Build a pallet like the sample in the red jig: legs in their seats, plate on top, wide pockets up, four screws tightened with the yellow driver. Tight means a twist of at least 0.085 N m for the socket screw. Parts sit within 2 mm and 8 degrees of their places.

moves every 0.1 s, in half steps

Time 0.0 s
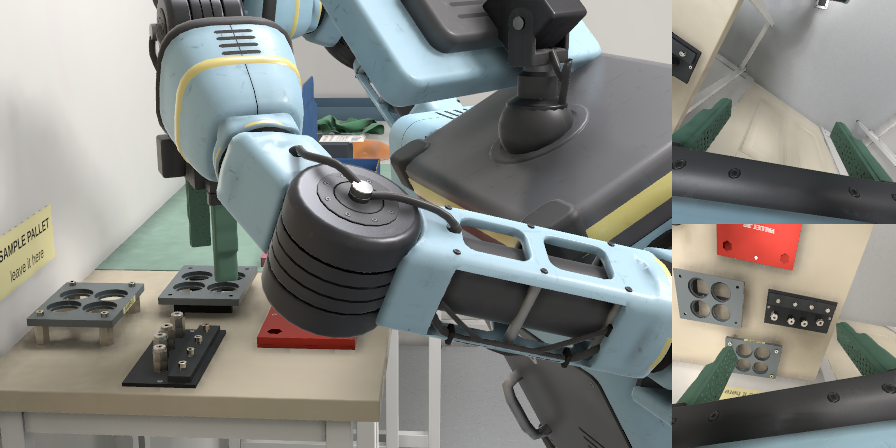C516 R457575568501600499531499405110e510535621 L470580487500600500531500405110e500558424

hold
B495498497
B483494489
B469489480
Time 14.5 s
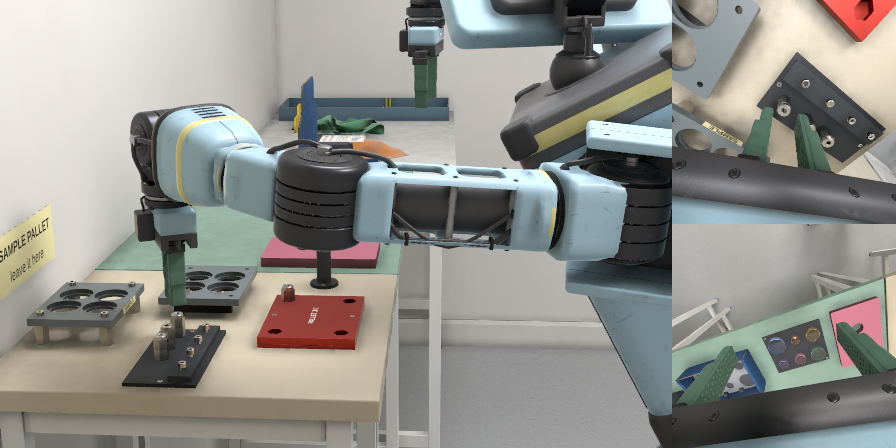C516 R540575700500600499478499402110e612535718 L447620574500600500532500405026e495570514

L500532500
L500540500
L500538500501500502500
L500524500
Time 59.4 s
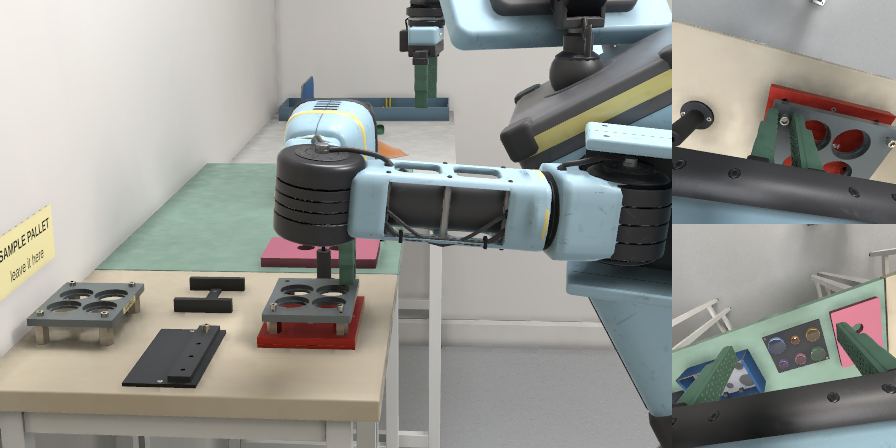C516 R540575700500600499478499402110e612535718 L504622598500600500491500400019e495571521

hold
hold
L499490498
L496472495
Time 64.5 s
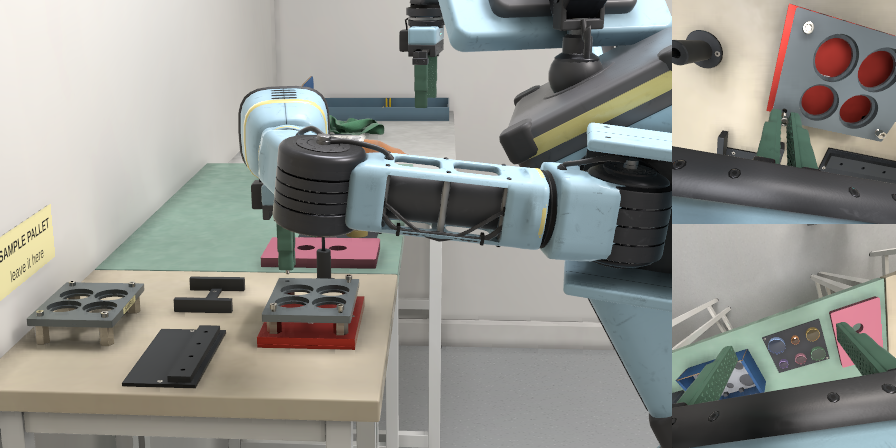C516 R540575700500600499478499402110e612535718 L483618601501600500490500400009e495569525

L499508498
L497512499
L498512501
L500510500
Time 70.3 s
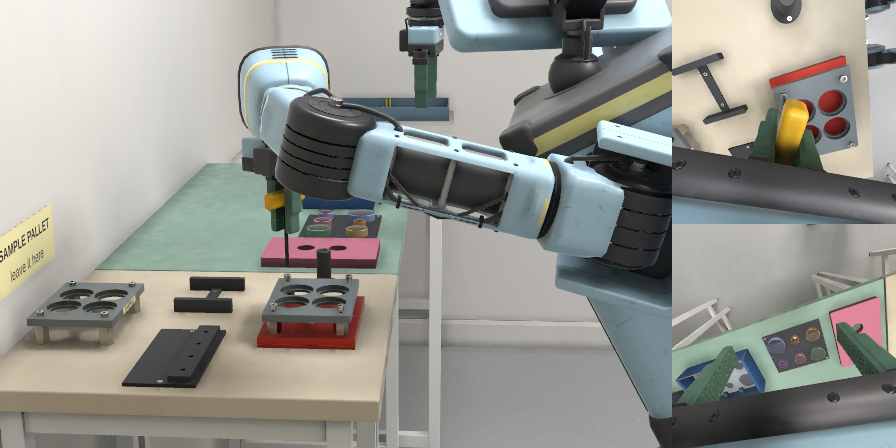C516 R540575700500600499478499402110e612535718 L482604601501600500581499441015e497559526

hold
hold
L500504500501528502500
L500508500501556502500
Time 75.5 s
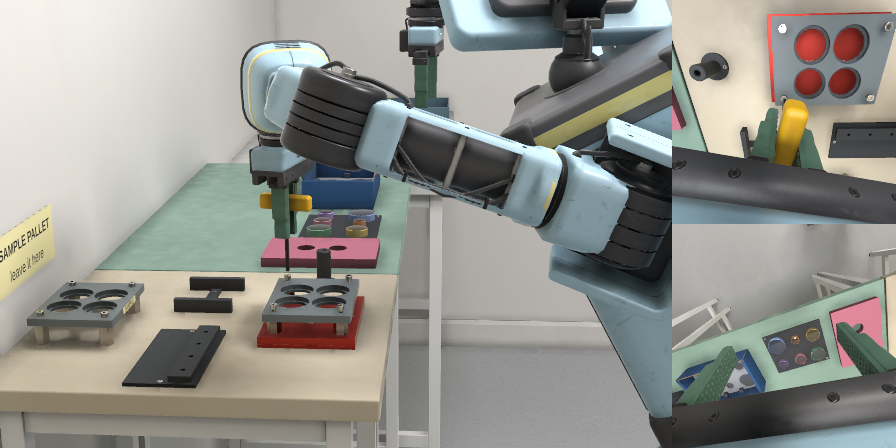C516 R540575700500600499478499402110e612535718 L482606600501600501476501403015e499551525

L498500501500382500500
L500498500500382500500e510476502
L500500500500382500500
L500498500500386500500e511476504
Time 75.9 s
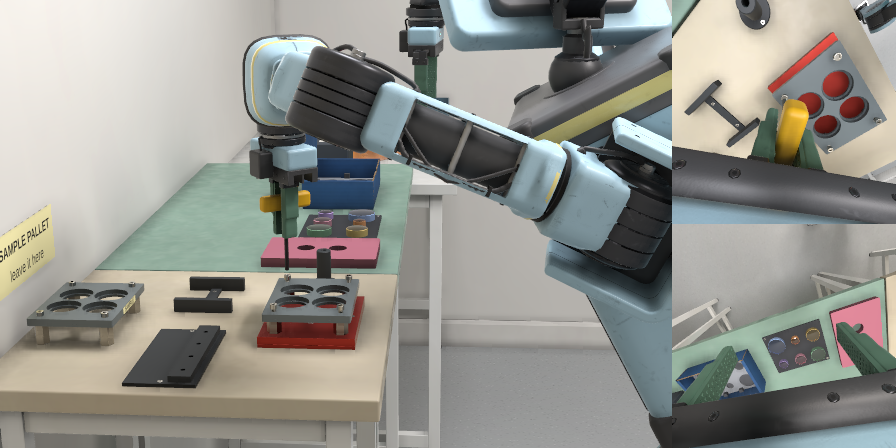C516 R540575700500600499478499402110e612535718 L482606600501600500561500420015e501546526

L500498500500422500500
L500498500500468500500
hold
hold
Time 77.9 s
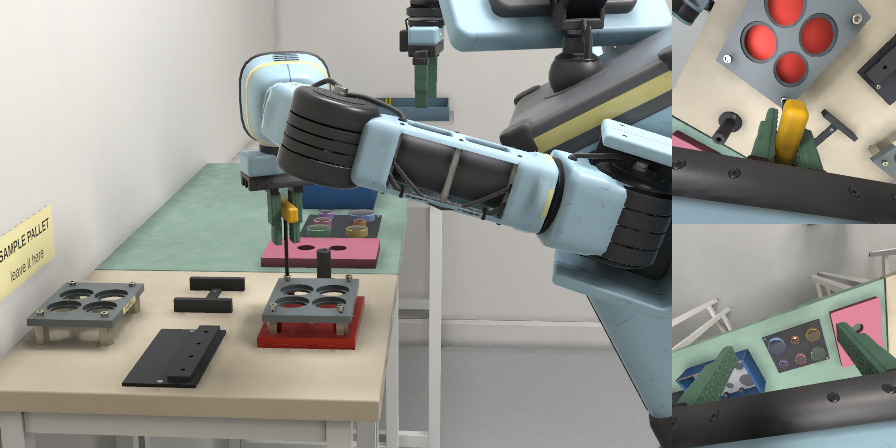C516 R540575700500600499478499402110e612535718 L482608600501600501403501476015e497557524

L499502498498620501500
L499502498501618502500e497514497
L499502498500618500500
L499502498498618501500e497512503
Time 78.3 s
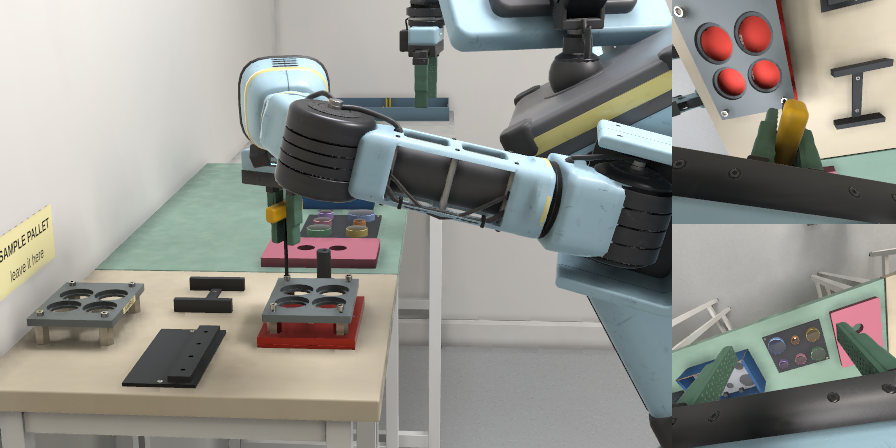C516 R540575700500600499478499402110e612535718 L482608600501600501421501561015e497560524

L499502498499618503500
L499502498501618502500e497510499
L497502499500618500500
L498502501498620501500e497510503
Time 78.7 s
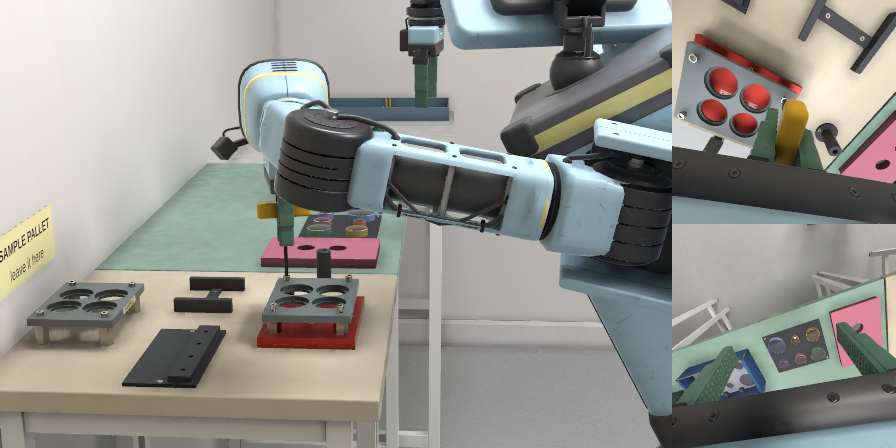C516 R540575700500600499478499402110e612535718 L482608600501600501486499599015e496563524

L500504500499620503500
L499502498501618502500e497508503
L499502498500618500500
L500502500500610500500
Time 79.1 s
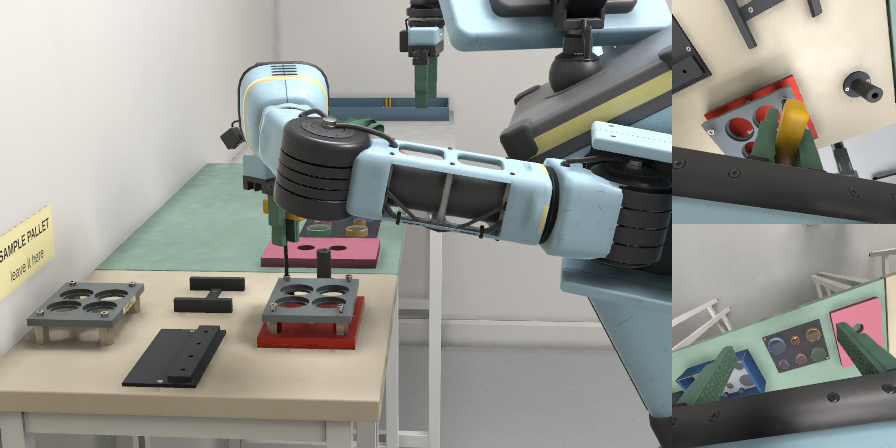C516 R540575700500600499478499402110e612535718 L482608600501600501576499565015e496565525

L500496500500564500500e500500500
L500490500500506500500
L500488500498446501500
L500492500498404501500e501488502
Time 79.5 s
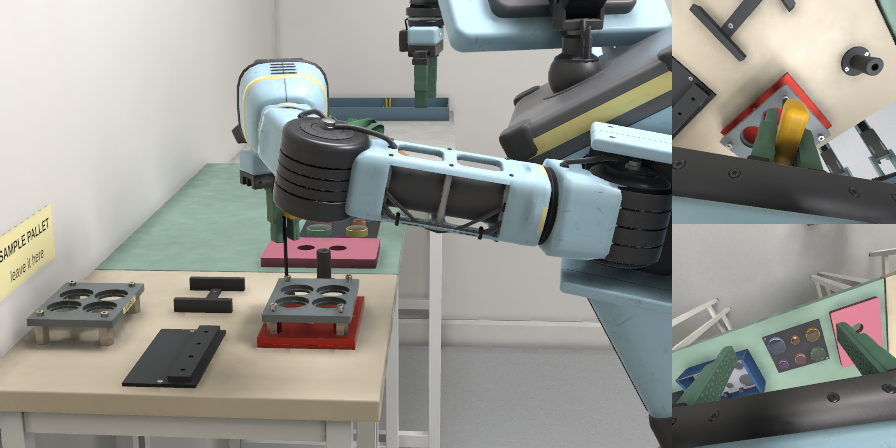C516 R540575700500600499478499402110e612535718 L482607600501600500582499557015e496564525

L500498500500386500500e504486498
L500498500500382500500
L500500500500382500500e503488497
L500498500500382500500
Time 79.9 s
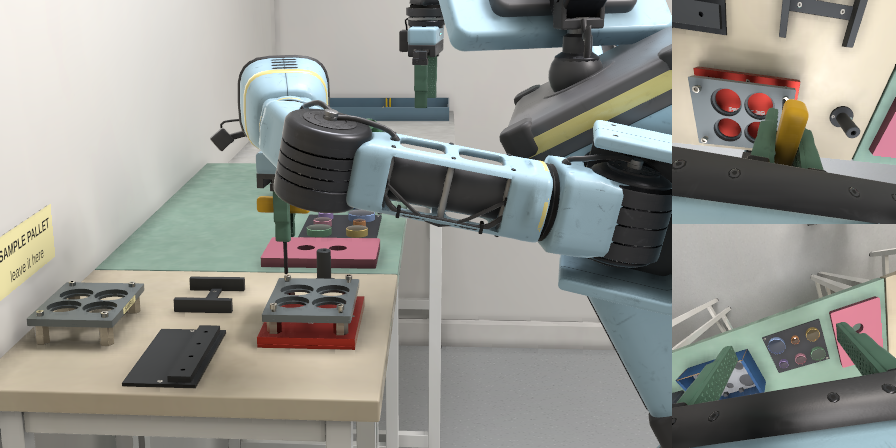C516 R540575700500600499478499402110e612535718 L482607600501600500509500600015e496562525

L500498500500382500500e504484498
L500500500500382500500
L500498500500382500500e504486498
L503500501499382498500
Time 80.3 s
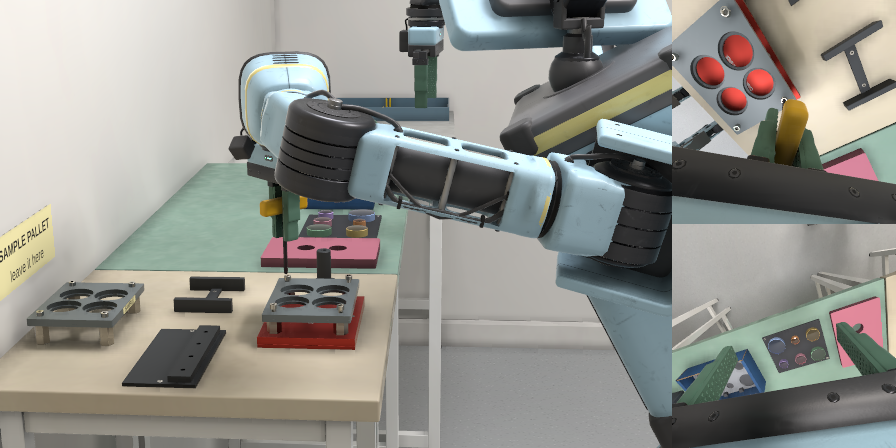C516 R540575700500600499478499402110e612535718 L482607600500600500429500570015e497559524

L500498500499382498500e504484500
L500498500500382500500
L500498500500382500500e504482500
L500500500500382500500
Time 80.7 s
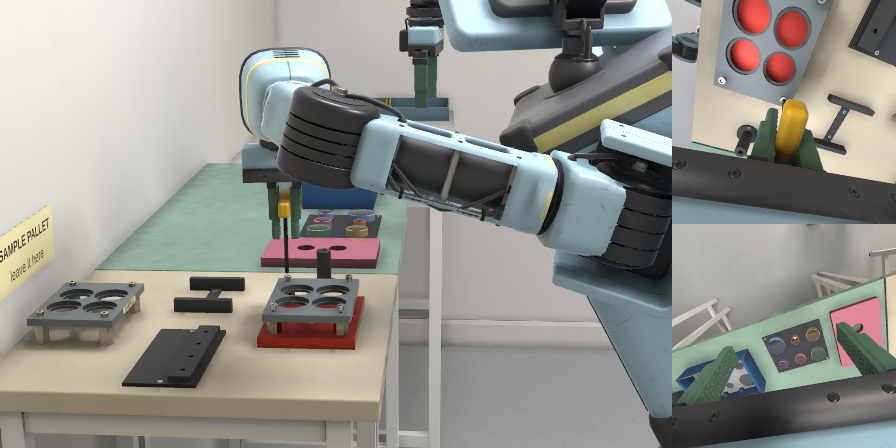C516 R540575700500600499478499402110e612535718 L482606600501600500400501500015e498556524

L501500502500382500500e507478501
L501500502500382500500
L500496500500380500500
L500498500502380499500e507478501
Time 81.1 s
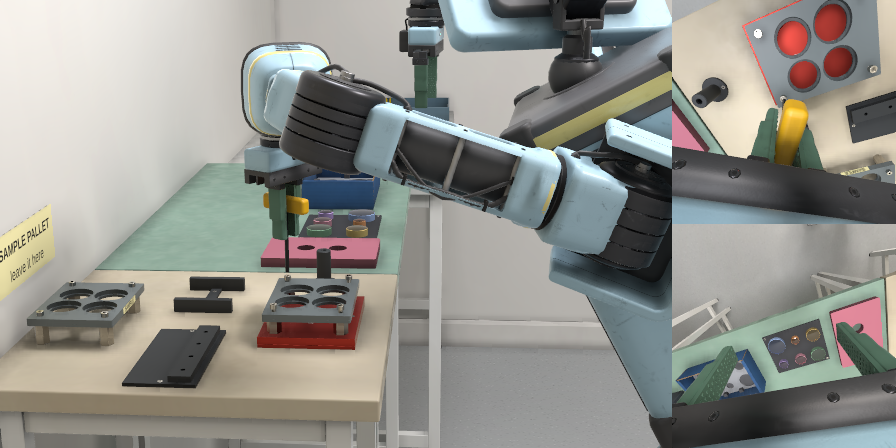C516 R540575700500600499478499402110e612535718 L482606600501600500437500422015e499552525

L498500501502382499500
L498498501500382500500e509476505
L500500500499382498500
L501498502500382500500e511476504
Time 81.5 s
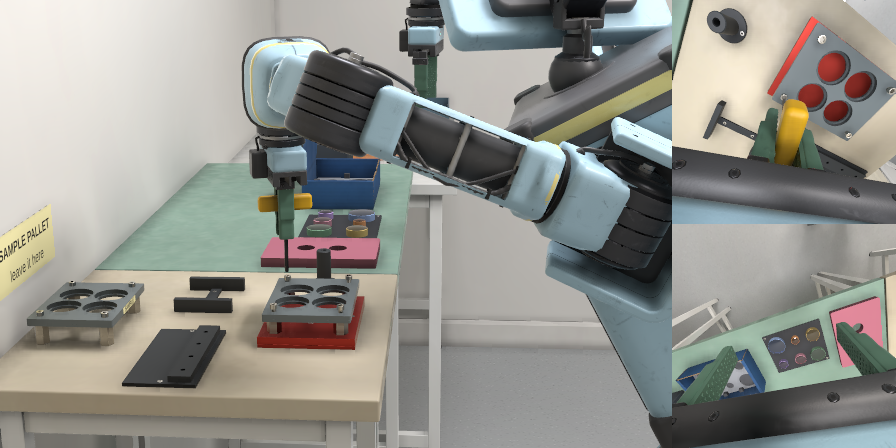C516 R540575700500600499478499402110e612535718 L482606600501600500532500405015e501547525

L500500500500382500500
L500498500500390500500e512474503
L500498500502432499500
L500498500500476500500
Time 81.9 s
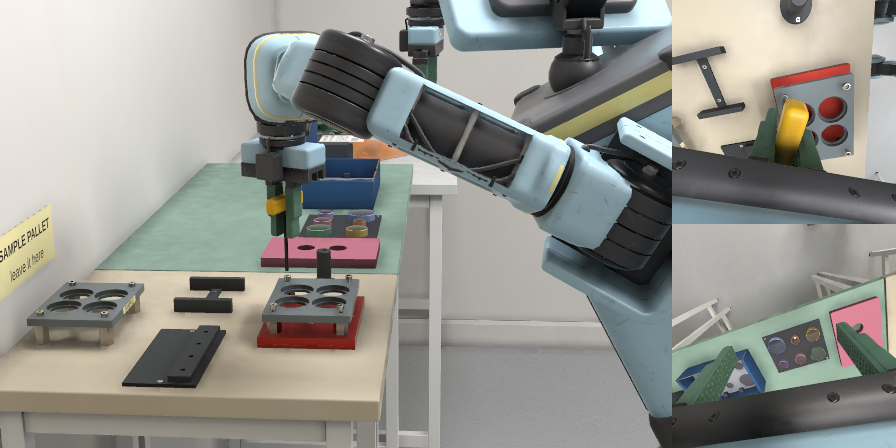C516 R540575700500600499478499402110e612535718 L482606600501600501587500451015e503542526

L499500498500496500500
hold
L500500500
L501504502500498500500
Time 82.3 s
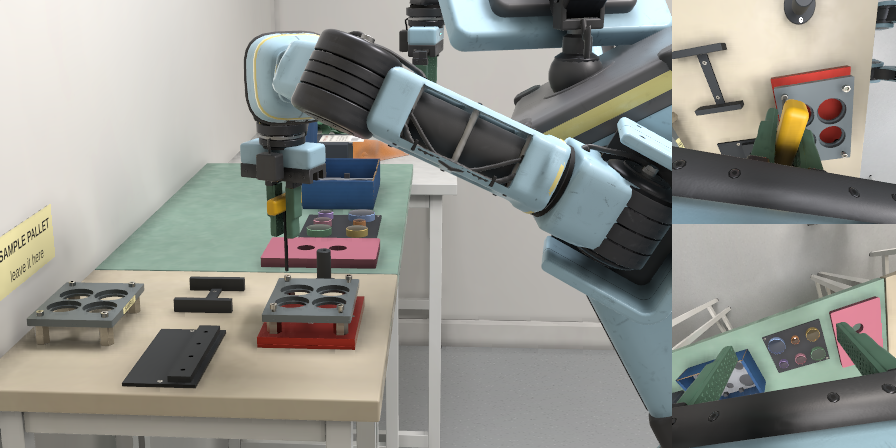C516 R540575700500600499478499402110e612535718 L482606600501600501588500453015e503542526

L501508502500496500500
L500512500
L500512500500506500500
L500508500500546500500
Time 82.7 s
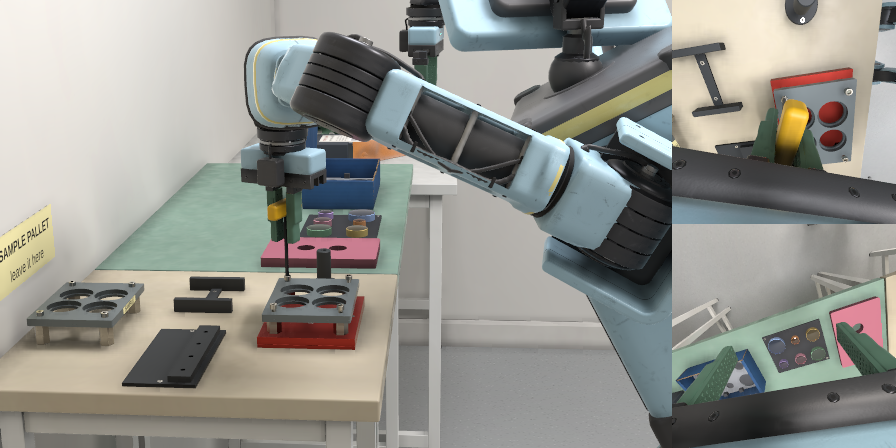C516 R540575700500600499478499402110e612535718 L482608600501600501588500453015e502543526

L500502500501588502500e491518495
L500500500501606502500
L500500500500610500500e491520495
L500500500500610500500
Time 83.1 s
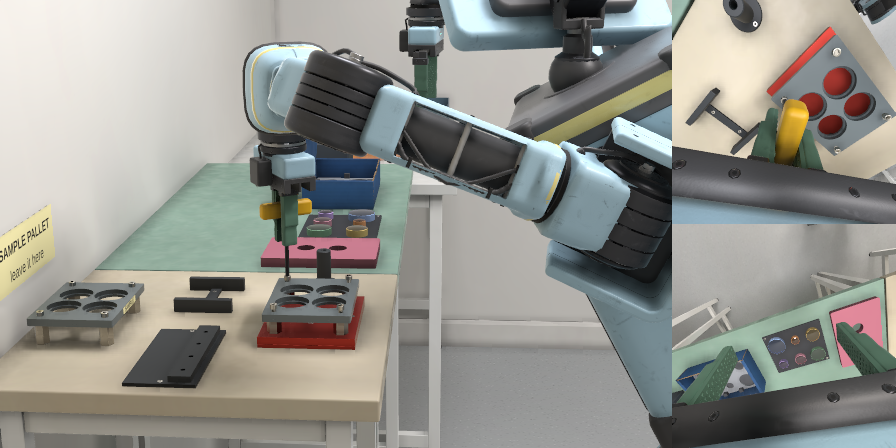C516 R540575700500600499478499402110e612535718 L482609600501600501534501406015e501547525

L500502500500610500500
L502502499500608500500e493520499
L502502499498610501500
L502502499498610501500e495518498
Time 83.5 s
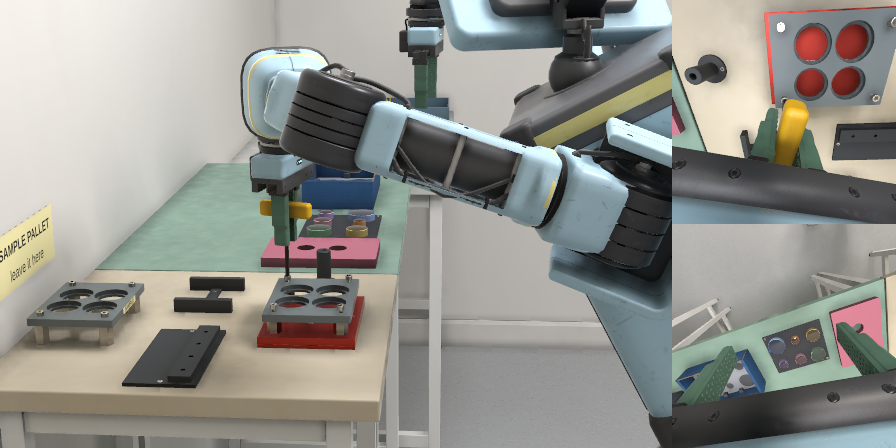C516 R540575700500600499478499402110e612535718 L482609600501600501454501411015e499552525

L501502497500610500500
L499502498500610500500e497512497
L499502498500610500500
L499502498498610501500
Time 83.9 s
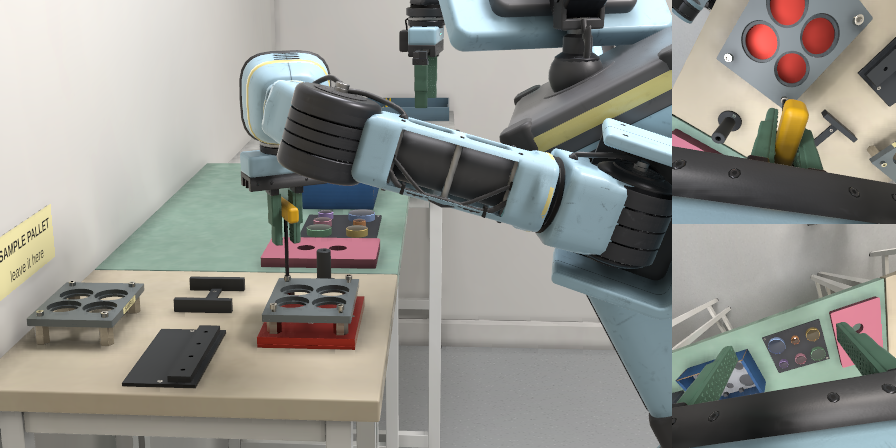C516 R540575700500600499478499402110e612535718 L483609600501600501403501474015e498556524

L499502498498610501500e496514502
L499502498498610501500
L499502498498610501500
L499502498500610500500e497512499
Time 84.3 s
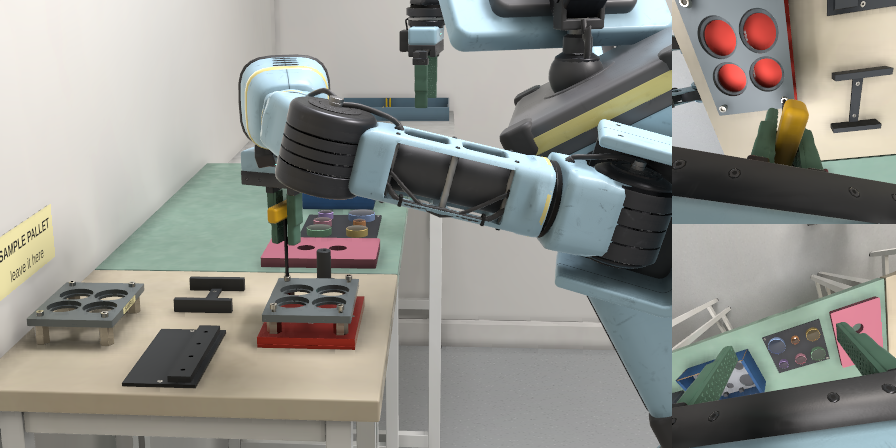C516 R540575700500600499478499402110e612535718 L483609600501600500416501554015e497559525

L499502498500610500500
L499502498501610502500
L499502498499610503500e498508501
L499502498498610501500
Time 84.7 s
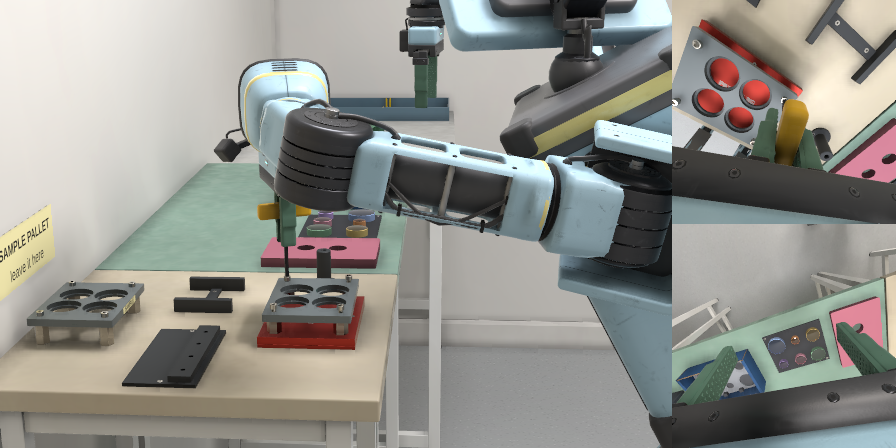C516 R540575700500600499478499402110e612535718 L482609600501600500482500598015e496562524

L499502498498610501500
L500502500500610500500e496512502
L498502501500610500500
L498502501500610500500e499504503
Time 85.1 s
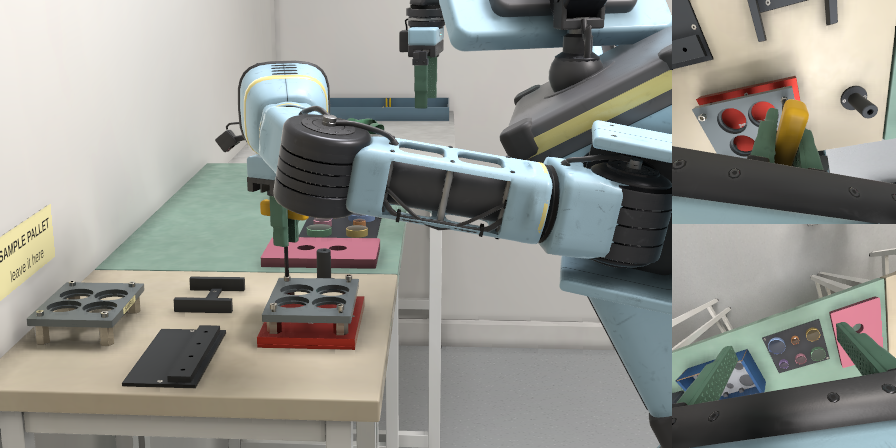C516 R540575700500600499478499402110e612535718 L482609600501600500561500579015e496564525

L500500500500602500500
L499494498500560500500
L499488498500506500500
L500488500500446500500
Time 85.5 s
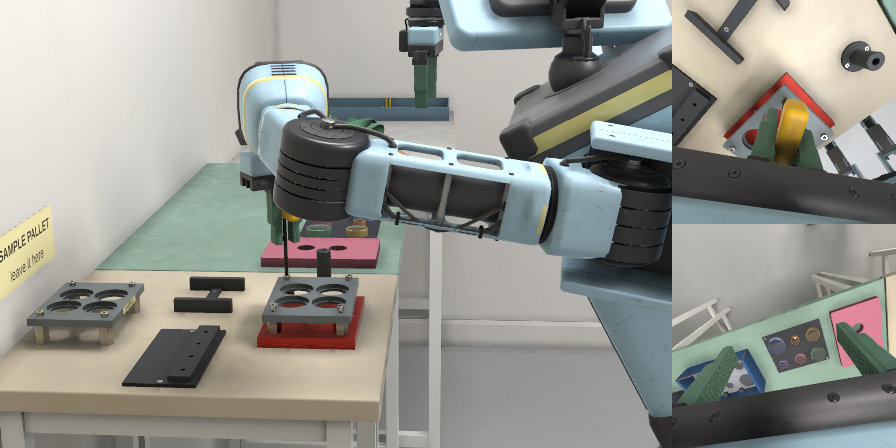C516 R540575700500600499478499402110e612535718 L482608600501600500589499546015e496564525

L501494502500402500500e500488500
L500498500500386500500
L500498500500384500500e505482496
L500500500500382500500
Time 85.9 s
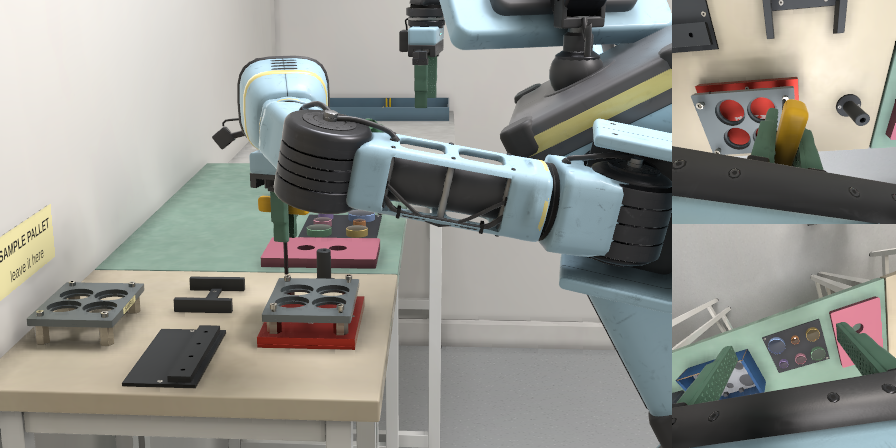C516 R540575700500600499478499402110e612535718 L482607600501600500529500596015e496562525

L502498499500382500500
L502498499500382500500e503488497
L500500500499382498500
L500498500499382498500e503484503
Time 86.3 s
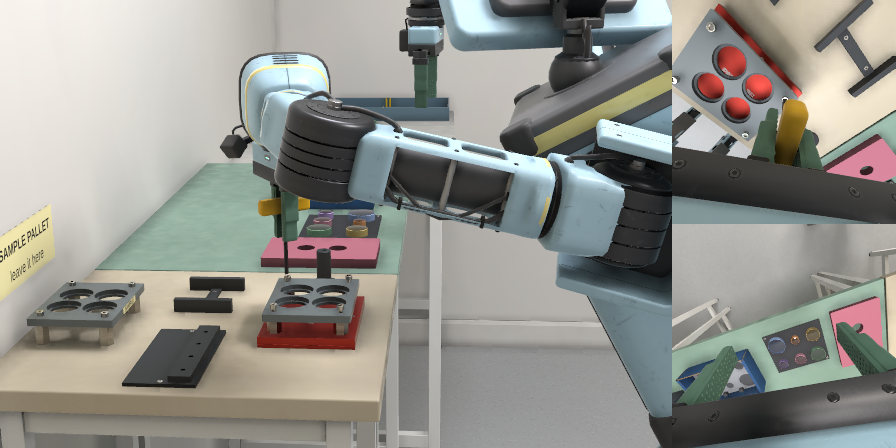C516 R540575700500600499478499402110e612535718 L482607600501600500444500583015e497559524

L501498502500382500500
L501498502500382500500e504482500
L500500500499382498500
L500498500499382498500e506480499
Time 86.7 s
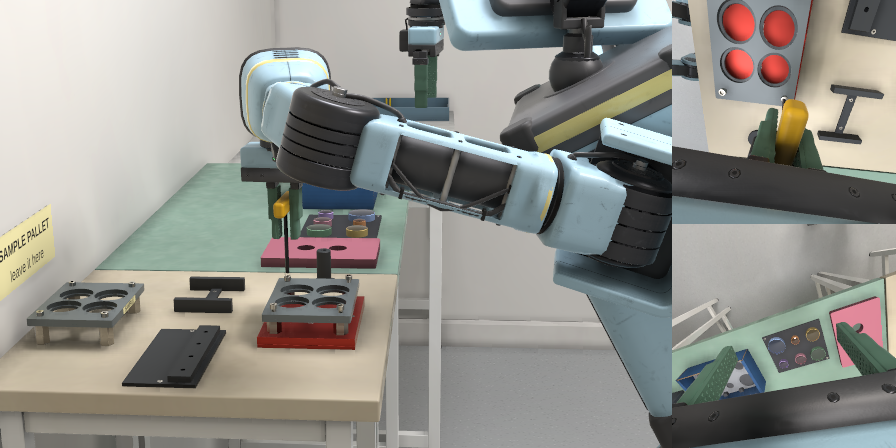C516 R540575700500600499478499402110e612535718 L483607600501600500400501509015e498556524

L500500500500382500500
L500500500500382500500e506480499
L500498500500382500500
L499498503500382500500e508478503
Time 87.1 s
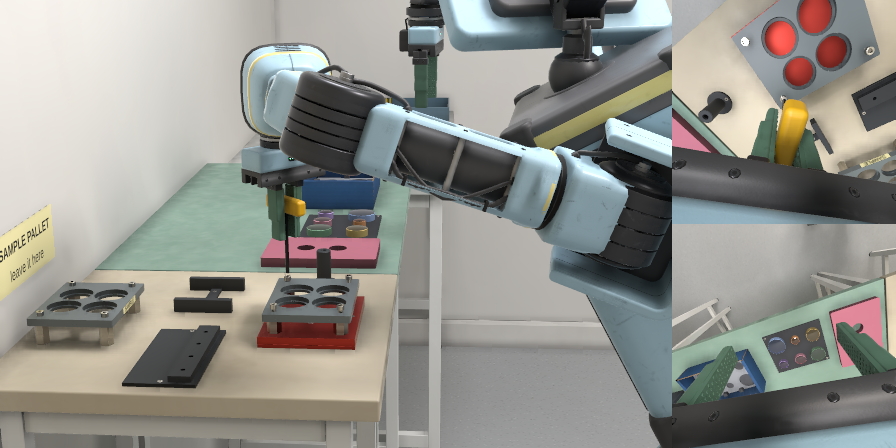C516 R540575700500600499478499402110e612535718 L483606600501600501430501429015e499552524

L498500501500380500500
L500498500502382499500e508478499
L500498500502382499500
L500498500500382500500e511474504
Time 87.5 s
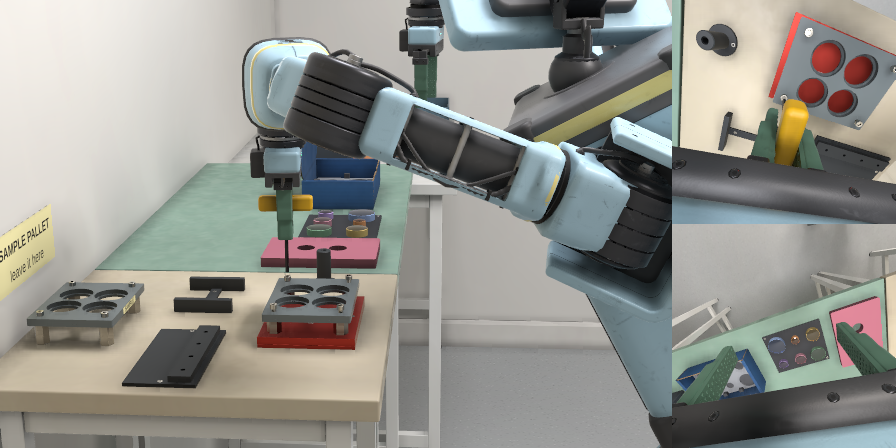C516 R540575700500600499478499402110e612535718 L482606600500600501512501401015e501547525

L500500500499382498500
L501498502500382500500e512474508
L500500500500390500500
L500498500500430500500
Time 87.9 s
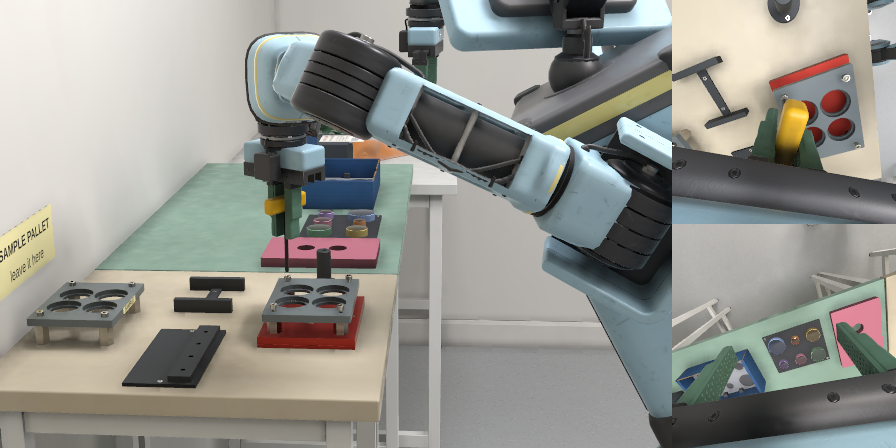C516 R540575700500600499478499402110e612535718 L482606600500600500583500445015e503542526

hold
hold
L500500500500500500500
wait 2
L499504498
